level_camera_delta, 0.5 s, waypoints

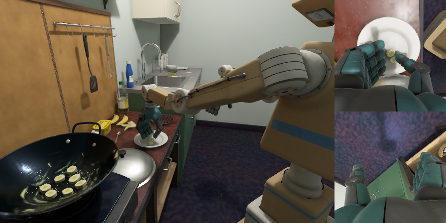R 387 472 1239, 0 100 0, -86 0 -52, 156, tips 0 -96 181, 43 93 184, 14 93 184, -14 93 184, -43 93 184. L -97 541 987, 0 100 1, 87 0 -49, 29, tips 0 29 180, 43 -26 184, 14 -26 184, -14 -26 184, -43 -26 184. Camera 1317, 0 37 93, 100 0 0

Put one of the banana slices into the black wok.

R500500500500500500500 L500528499500504501501t500500500i500500500m500500500r500500500l500500500
